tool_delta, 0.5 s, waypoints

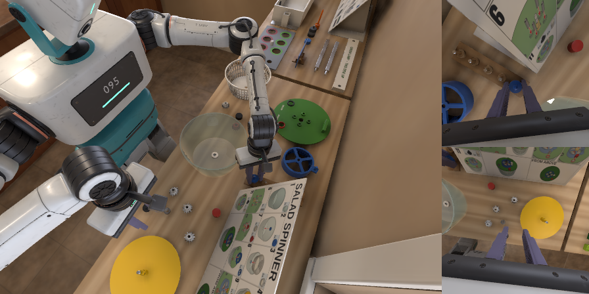R -185 542 127, 0 100 0, -44 0 -90, 36. L 109 716 297, 4 99 -13, -96 0 -27, 30. Base. Camera 745, -1 86 51, 100 1 0

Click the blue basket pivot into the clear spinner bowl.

R500500500500500501500 L500500500500500500491 B500500500
